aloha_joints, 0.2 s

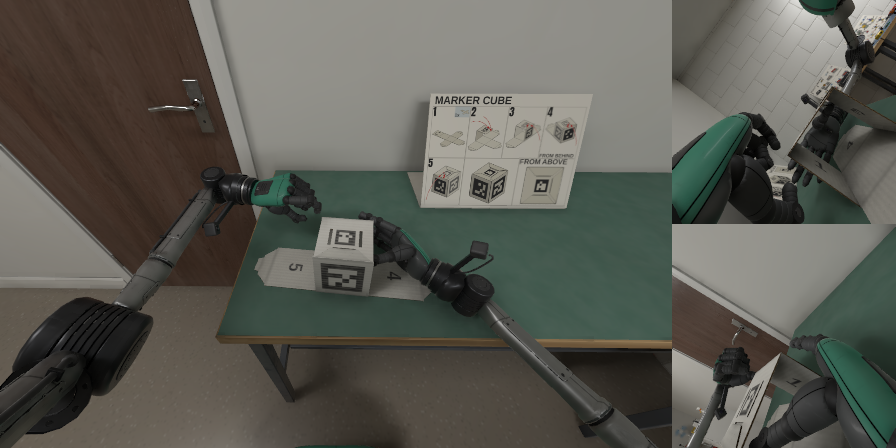R joints 13 38 -26 105 135 -24 -4, 500 -55 886, 1 100 9, 100 0 -4, 96, tips 20 -13 123, 23 124 115, 4 139 114, -16 134 108, -37 117 92. L joints 55 18 -25 58 118 -92 -104, 556 48 904, 4 -80 -60, 40 57 -72, 28, tips 17 -18 106, 16 -77 108, 6 -44 75, -10 -40 67, -21 -39 60. Torso joints 206. Base. Head 0 34. Camera 163 0 1258, 72 0 -69, 0 -100 0
[0.958, 0.322, -0.436, 1.015, 2.054, -1.608, -1.812, 0.29, 0.017, -0.018, 0.106, 0.016, -0.077, 0.108, 0.006, -0.044, 0.075, -0.010, -0.040, 0.067, -0.021, -0.039, 0.060, 0.226, 0.664, -0.448, 1.827, 2.349, -0.416, -0.066, 1.00, 0.020, -0.013, 0.123, 0.023, 0.124, 0.115, 0.004, 0.139, 0.114, -0.016, 0.134, 0.108, -0.037, 0.117, 0.092, 0.206, 0.000, 0.000, 0.000, 0.001, 0.592]

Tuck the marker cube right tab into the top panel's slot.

[0.968, 0.273, -0.461, 1.026, 2.022, -1.589, -1.821, 0.29, 0.016, -0.018, 0.106, 0.016, -0.077, 0.108, 0.005, -0.044, 0.074, -0.010, -0.041, 0.066, -0.022, -0.039, 0.060, 0.195, 0.647, -0.436, 1.848, 2.343, -0.378, -0.081, 1.00, 0.020, -0.013, 0.123, 0.024, 0.124, 0.115, 0.004, 0.140, 0.114, -0.016, 0.134, 0.108, -0.037, 0.118, 0.092, 0.206, 0.000, 0.000, 0.000, 0.003, 0.592]
